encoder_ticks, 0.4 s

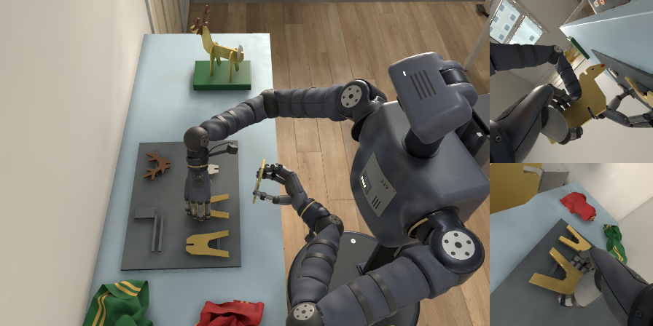R joints 43 43 -38 95 84 -78 -45, 525 -193 28, 0 0 -100, 22 98 0, 62, tips 15 8 124, 21 85 125, 4 85 125, -12 83 122, -27 82 109. L joints 85 13 -121 133 -39 -67 16, 374 -139 174, 90 -41 11, 41 91 6, 44, tips 15 -16 125, 20 -75 125, 4 -75 125, -12 -75 121, -28 -71 109. Torso joints 625. Base. Camera 571 470 1153, -14 -57 -81, -97 25 0
2533,2540,1611,3124,3000,1155,1537,62,15,8,124,21,85,125,4,85,125,-12,83,122,-27,82,109,3017,2192,668,3557,1609,1284,2231,44,15,-16,125,20,-75,125,4,-75,125,-12,-75,121,-28,-71,109,625,0,0,2048

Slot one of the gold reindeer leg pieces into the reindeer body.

2611,2531,1617,3168,2988,1100,1672,47,15,13,124,21,83,125,4,84,125,-12,82,122,-27,81,109,3017,2193,668,3557,1608,1285,2232,30,15,-43,118,21,-60,122,4,-67,123,-12,-70,121,-28,-71,109,625,0,0,2048
